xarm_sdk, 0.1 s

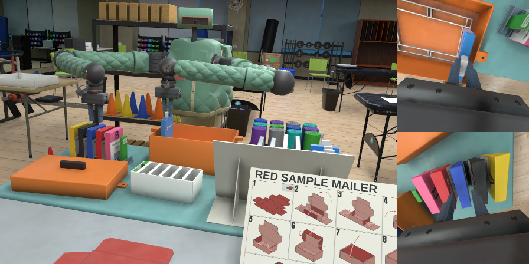R 795 -179 193, 0 0 -100, 2 -100 0, 36. L 654 108 227, 0 0 -100, 13 -99 0, 14. Camera 2077 763 586, -91 -32 -27, -34 94 5
right.set_servo_cartesian([795.1, -178.9, 192.7, -179.8, -0.1, 1.3])
right.set_gripper_position(281)
left.set_servo_cartesian([653.6, 108.4, 226.6, 180.0, -0.1, 7.4])
left.set_gripper_position(105)

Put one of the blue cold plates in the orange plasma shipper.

right.set_servo_cartesian([794.7, -179.0, 192.6, -179.8, -0.1, 1.3])
left.set_servo_cartesian([652.8, 108.6, 194.5, 180.0, 0.0, 7.4])
left.set_gripper_position(3)
